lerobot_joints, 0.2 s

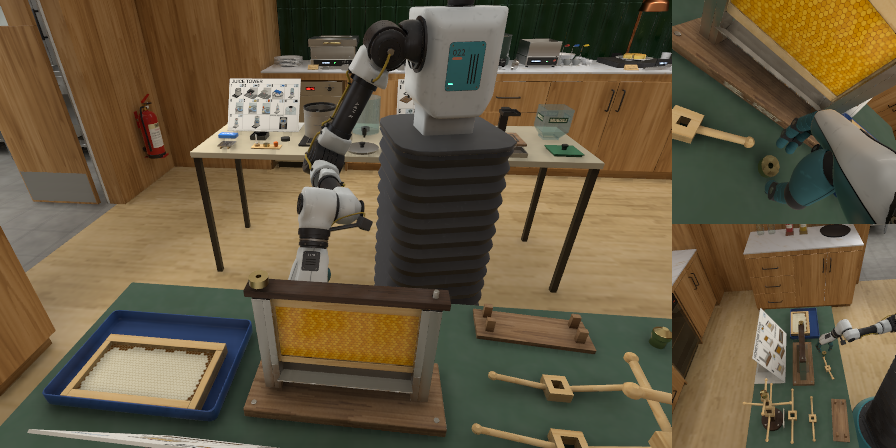R joints -7 29 106 15 -62 22, 422 -387 44, 0 0 -100, 98 -21 0, 42, tips 15 18 125, 24 75 126, 6 76 126, -10 40 66, -22 39 60. Torso joints 414. Base. Camera 1013 -395 599, -86 7 -50, 9 100 -2
{"j1.pos": -6.5, "j2.pos": 29.1, "j3.pos": 105.7, "j4.pos": 15.5, "j5.pos": -62.1, "j6.pos": 22.4, "grip.pos": 44, "thumb_x.pos": 15.1, "thumb_y.pos": 18.1, "thumb_z.pos": 124.9, "index_x.pos": 23.6, "index_y.pos": 75.2, "index_z.pos": 125.5, "middle_x.pos": 6.2, "middle_y.pos": 75.7, "middle_z.pos": 125.6, "ring_x.pos": -10.2, "ring_y.pos": 40.4, "ring_z.pos": 65.9, "little_x.pos": -21.7, "little_y.pos": 38.9, "little_z.pos": 59.5, "t1.pos": 414.4, "forward.pos": 0.0, "left.pos": 0.0, "turn_left.pos": 0.0}

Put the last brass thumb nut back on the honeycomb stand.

{"j1.pos": -6.4, "j2.pos": 28.2, "j3.pos": 104.8, "j4.pos": 14.9, "j5.pos": -61.4, "j6.pos": 21.9, "grip.pos": 44, "thumb_x.pos": 15.2, "thumb_y.pos": 19.1, "thumb_z.pos": 124.9, "index_x.pos": 23.6, "index_y.pos": 74.6, "index_z.pos": 125.5, "middle_x.pos": 6.2, "middle_y.pos": 75.6, "middle_z.pos": 125.6, "ring_x.pos": -10.3, "ring_y.pos": 40.5, "ring_z.pos": 65.0, "little_x.pos": -21.2, "little_y.pos": 39.2, "little_z.pos": 59.6, "t1.pos": 414.4, "forward.pos": 0.1, "left.pos": 0.0, "turn_left.pos": 0.0}
